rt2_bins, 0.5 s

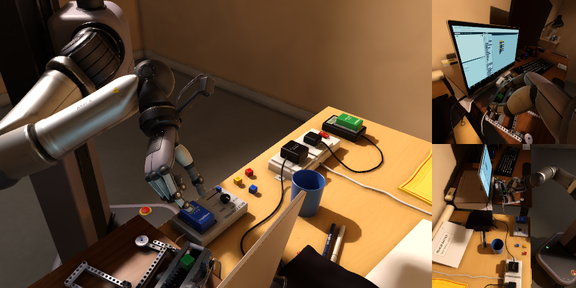R 291 -495 898, 55 -29 -78, -43 -90 4, 17, tips 12 19 105, 12 60 106, 5 36 62, -9 34 55. Camera 310 -909 1279, 3 83 -56, 100 -4 -1

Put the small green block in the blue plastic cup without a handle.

0 104 106 114 131 122 112 202 128 128 128 128 128 128 128 128 128 128 128 128
